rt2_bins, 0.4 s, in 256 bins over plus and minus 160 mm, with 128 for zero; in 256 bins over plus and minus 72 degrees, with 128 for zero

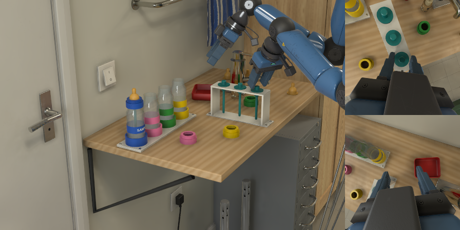R 545 -250 175, 57 10 -82, 18 -98 0, 65. L 376 -120 138, 32 -38 -87, -76 -64 0, 38. Base. Camera 260 1647 731, 20 -91 -37, -98 -21 -2

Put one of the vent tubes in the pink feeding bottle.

0 128 128 128 128 128 128 78 130 126 124 128 127 128 218 128 128 128
